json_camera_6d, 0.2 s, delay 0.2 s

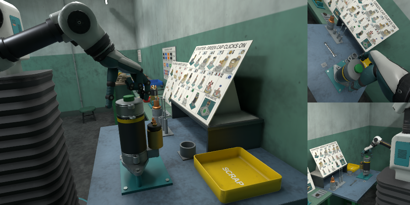R -72 -8 525, 7 96 25, 80 -21 56, 96, tips 15 -9 124, 24 102 125, 6 102 125, -10 41 66, -21 39 59. Base. Camera 361, -7 -96 -25
{"arm": {"position": [-0.072, -0.008, 0.525], "rotation": [-0.595, -0.161, 0.787, 0.800, -0.210, 0.562], "gripper": 0.096, "thumb": [0.015, -0.009, 0.124], "index": [0.024, 0.102, 0.125], "middle": [0.006, 0.102, 0.125], "ring": [-0.010, 0.041, 0.066], "little": [-0.021, 0.039, 0.059]}, "base": [0.000, 0.000, 0.000]}

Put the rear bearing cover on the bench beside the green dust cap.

{"arm": {"position": [-0.071, 0.005, 0.528], "rotation": [-0.595, -0.159, 0.788, 0.800, -0.209, 0.562], "gripper": 0.095, "thumb": [0.015, -0.009, 0.124], "index": [0.024, 0.102, 0.125], "middle": [0.006, 0.102, 0.125], "ring": [-0.010, 0.040, 0.066], "little": [-0.021, 0.039, 0.059]}, "base": [0.000, 0.000, 0.000]}
